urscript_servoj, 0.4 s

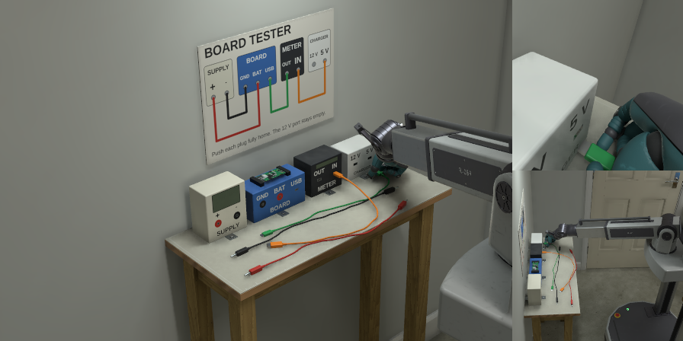R joints 24 74 166 -29 -41 89, 725 -347 -4, 44 9 -89, 6 -100 -7, 0, tips 18 34 105, 19 60 104, 7 34 77, -8 29 69, -17 31 62. Torso joints 699. Base. Camera -550 1185 1041, 67 -58 -46, -67 -74 -4
servoj([0.4218, 1.2993, 0.166, -0.5089, -0.7190, 1.5472])
rq_move(255)
set_thumb([0.018, 0.034, 0.105])
set_index([0.019, 0.060, 0.104])
set_middle([0.007, 0.034, 0.077])
set_ring([-0.008, 0.029, 0.069])
set_little([-0.017, 0.031, 0.062])
set_torso([0.699])
set_base([0.000, 0.000, 0.0000])

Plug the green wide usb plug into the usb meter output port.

servoj([0.4216, 1.3030, 0.163, -0.5055, -0.7231, 1.5418])
set_thumb([0.020, 0.047, 0.098])
set_index([0.021, 0.048, 0.097])
set_middle([0.007, 0.033, 0.075])
set_ring([-0.008, 0.029, 0.067])
set_little([-0.016, 0.031, 0.061])
set_base([0.000, 0.000, 0.0001])
